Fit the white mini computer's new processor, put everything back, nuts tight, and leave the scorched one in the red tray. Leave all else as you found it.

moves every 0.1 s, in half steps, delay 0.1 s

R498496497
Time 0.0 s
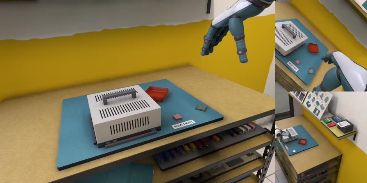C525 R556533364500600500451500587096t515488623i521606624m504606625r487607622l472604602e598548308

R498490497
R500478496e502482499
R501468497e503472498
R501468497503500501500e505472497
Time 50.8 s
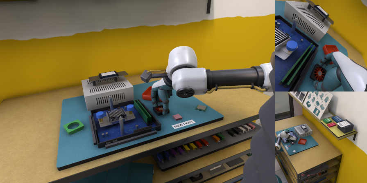C525 R516585384500600500466500594043t515516624i523575625m506575625r490542556l478542551e600533333

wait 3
R497498499
hold
hold
R496498497
hold
hold
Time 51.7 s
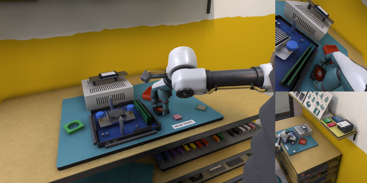C525 R515585384500600500466500594043t515516624i523575625m506575625r490542556l478542551e600534333

R499496498t500507499i500497500m500497499
Rt499500500i500499500m500499500
R499494498t500498500i500502500m500502500
R499494498t500496500i500504500m500504500
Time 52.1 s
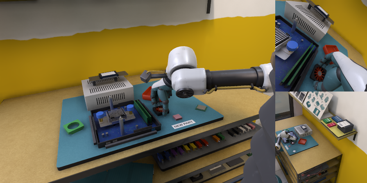C525 R515585384500600500466500594045t515515624i524575625m506575626r490542556l478542551e600534333

R499492498
R497486499t500499500i500503500m500504500r500499501l500499501
R491468496500506500500r501497503
R480450493500512500500r500499506l501498505
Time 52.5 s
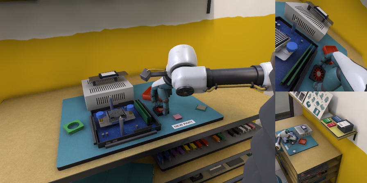C525 R515583384500600500466500594052t515512624i524579625m506580625r490542556l478541551e600533333

R462442485502524499500i500501500r500499504l501499504
R447446479502534499500r500500503l501498504
R436456476500538500500r500500502l500499504
R433468476500540500500r500500502l500500504
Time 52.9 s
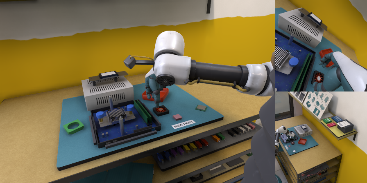C525 R508573381500600500484500599053t515512624i524580625m506581625r490540562l479539556e589538329

R436480476499540498500r500500502
R436488476499542498500r500500502
R439492477500540500500r500500502
R438492475500540500500r500500502
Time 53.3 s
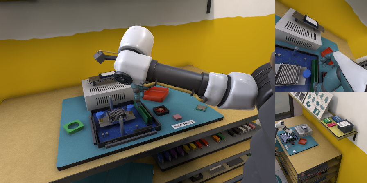C525 R495570377500600500512500599053t515512624i524580625m506581625r490540564l478539559e565541320

R438492475502540499500
R438490475502540499500
R440492474500540500500
R438492475500540500500
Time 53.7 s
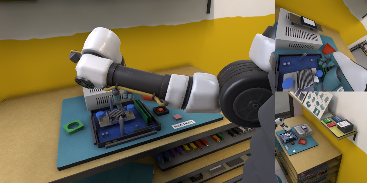C525 R482568372501600500539499592053t515512624i524580625m506581625r490540566l478539559e545537314

R439492477500540500500
R439492477501540502500
R441492476501540502500
R443492477500538500500
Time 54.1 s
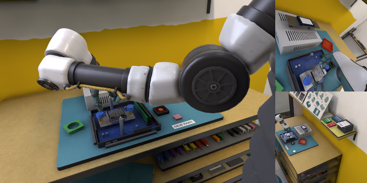C525 R470568368500600500563499578053t515512624i524580625m506581625r490540566l478539559e528529314

R463492484500524500500
hold
hold
R503496498498500501500
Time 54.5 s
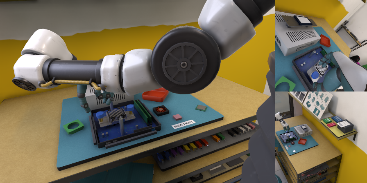C525 R463567366501600500573499568053t515512624i524580625m506581625r490540566l478539559e517520314

hold
hold
R501510497500506500500t500512500i500489500m500489500
R503522496501512502500t500505500i500498500m500498499
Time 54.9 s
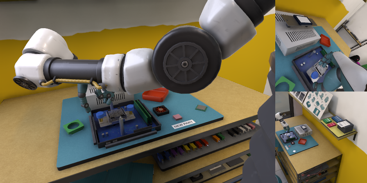C525 R464567366501600500573500568052t515513624i524580625m506580626r490540566l478539559e517520315

R503530498501512502500t500503500i500497500m500496500
R502528499t500503500i500495500m500495500
R501524497500502500500i500495500m500495500
R501518497t500504500i500495500m500495500
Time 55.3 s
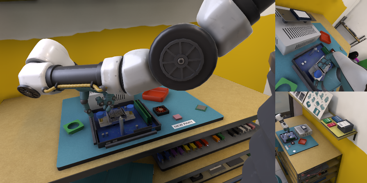C525 R464573366500600500577500563037t515520624i524572625m506572625r490540566l478539559e517519315

R503508496t500501500i500499500m500499500
Rt500506499i500497499m500498500r500500499l501500499
R503502496500500500500t501511498i499494499m500496499r500500497l501500497
Rt501512497i499494499m500495499
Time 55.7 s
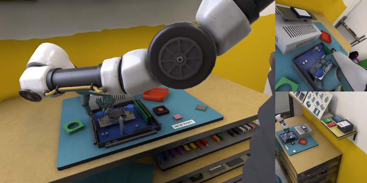C525 R464575366500600500578500563028t515525624i524568625m506567624r490540565l479539559e516519316

Rt500497501i500502501m500503502r500500501l500500501
Ri501498501m500503502
Rt500501500i501500500m500499500
R503498498t501516496i499493498m500494498r500501498l500500499
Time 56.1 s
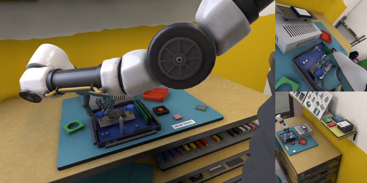C525 R463575365500600500578500563025t515526624i524565625m506566625r490540565l479539559e516519315

Rt502527491i498489496m499489496r500500497l500500497
Rt502526490i498489496m499489495r500500497
Rt502527490i498488496m500487495r500500497l501501498
R502496499500476500500m500487495r500500497l501501498
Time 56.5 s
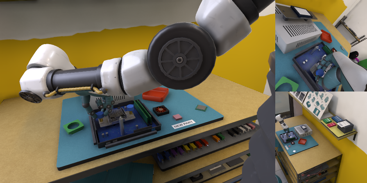C525 R463576365500600500578500563016t516532623i523563624m505563624r490540562l479539556e516519315

R502496499500432500500t502523492i499489497m500489496l501501498
R502498499500398500500t502525490i499488496m500488495r500500497l500500498
R502498499501382502500t500526489i499487496m500488495l500500498
R500498500503380501500r500501497l500500498
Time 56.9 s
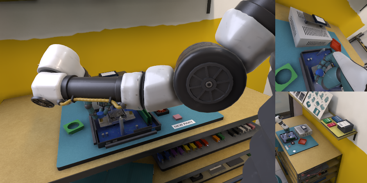C525 R464576365500600499540501592016t519532624i523563625m506562624r490540559l479540554e525527311

R498498501503378501500t498526489l500501498
R498496501503404501500
R498496501503448501500i498488496r499501499l500501499
hold
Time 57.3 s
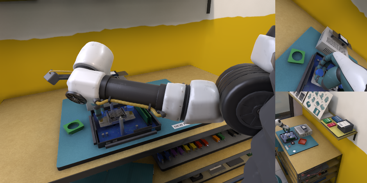C525 R464576365500600500470500596016t518531624i524562625m506562624r490541557l478541552e543537309

hold
Rt497527489r500502499
R498496501500492500500t497525490i498489496m500490496
R498498501500454500500t496521492i498491497m500491497
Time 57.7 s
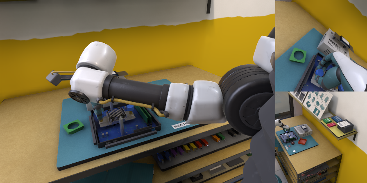C525 R464576365500600500468500595016t518531624i524562625m506562624r490543556l478542551e544537309

R499498503500414500500t496519493i499492497m500492497
R499498503500390500500t496518494i499493498m500493497
R498498501500384500500t497517494i499494498
R498498501501380502500t497516495i499495499m500494498
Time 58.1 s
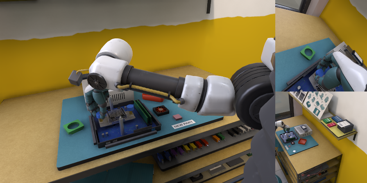C525 R464576365501600500422501563017t516530624i524561624m506562624r490543556l478542551e552539315

R498498501499380503500
R498498501498382501500t496516495m500495498
R497498499498384501500t496515495i499495498
R497498499500382500500
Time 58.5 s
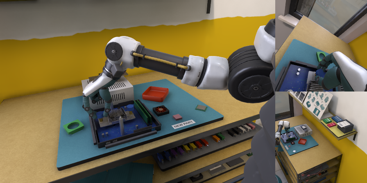C525 R464576365501600500401501487017t516530624i524562625m506563624r490543556l478542551e558536333

R496498500498382501500
R496496500498382501500i499496499
R496498500498384501500t497514496
R495498498498396501500
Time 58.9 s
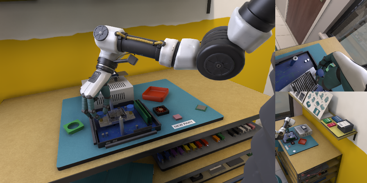C525 R464576365501600501440501420017t515531623i524562625m506563624r490543556l478542551e545527344

R495496498500410500500
R496496497500424500500
R495496496500452500500
hold
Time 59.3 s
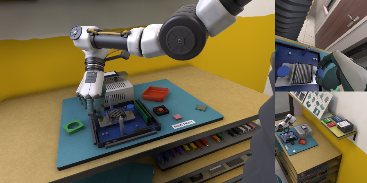C525 R464575366500600500494500400017t515531624i524563625m506564624r490543556l478542551e525514344

R497496495500496500500
hold
Rt498513496
R495496496500502500500t499506498i499497499m500497499
R497494495500506500500t500499500i500501500m500501500
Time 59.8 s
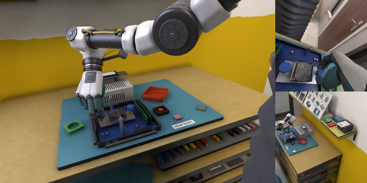C525 R464575366501600500498500400017t515531624i524563625m506564624r490543556l478542551e521511343

R497494495501516502500t500498500i500503500m500502500
R497494495501528502500t499497500i500503500m500503500
R498494497500552500500m500502500
R502494499500578500500
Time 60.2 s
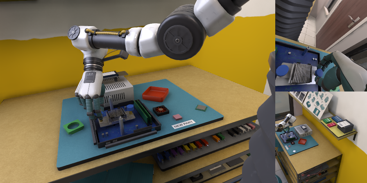C525 R463575365501600501488501401023t516527624i524565625m506566624r490543556l478542551e525514344

R503496498501596502500
R503496498499606503500
R501496497499610503500t500499500i500501500m500501500r500499502l500499501
R501496497498612501500
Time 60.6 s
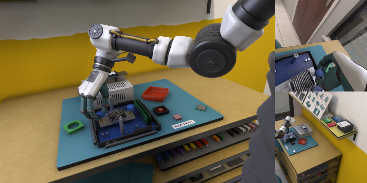C525 R463575366501600501434501425025t515527624i524566625m506567624r490543556l478542551e544526344

R500498496501614502500i500502500l500499501
R498498497501612502500m500501501r500497503l501498503
R499498498503612501500r500497504l501499505
R500498500502614499500t500499501r500499506
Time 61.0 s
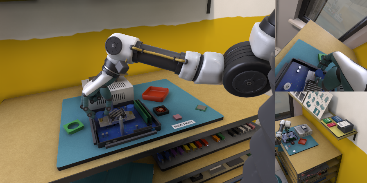C525 R464575365500600500400500492027t515526624i524568625m506568625r490541558l478540553e558536335

R500498500502612499500r500501504l500500503
R499498498502612499500r500501503
R499498498502612499500r500500502l500500502
R499498498502612499500r500500502
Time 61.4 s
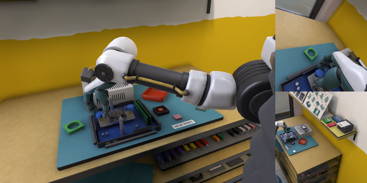C525 R464575366500600499423501564028t514525625i524568625m506568625r490541564l478539558e554540317

R499498498503612496500m501501500
R501498497503614496500r500500501
R501496497501614497500i500501501
R501496497501614497500
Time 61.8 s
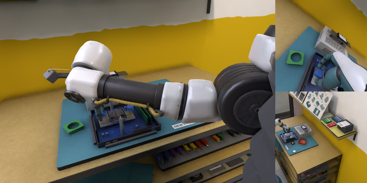C525 R464575366500600499488501599029t514525625i524568625m507569625r490540566l478540559e540536309

R499496498501612497500
R501496497501614497500
R503494498501592497500
R506494499502554499500m499501501
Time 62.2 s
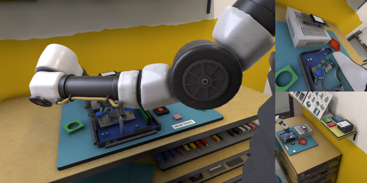C525 R463575365500600500561500580028t514525625i524569626m507568625r490540566l478540559e521524313

Rm499502501
R505496497500502500500m499503501
hold
Rm500506502
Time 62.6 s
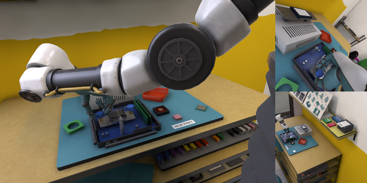C525 R463575366500600500578500563027t514525625i524569626m506565624r490540566l478540559e516519315

Rt501506500i500494500m500498502
Ri500493500m500497501
Rt500506500i500493500m500495500
Rt500500499i500493500m500494500
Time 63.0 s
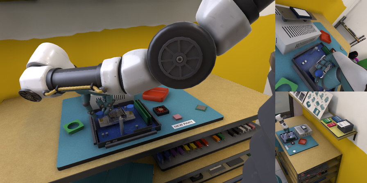C525 R464575366501600500578499563021t515528625i524565626m506564626r490540566l478540559e516518316

Rm500499499
Rt501508498i499497498m500498498r500500499
Rt501515497i499496498m500496498r500500497l501500498
hold
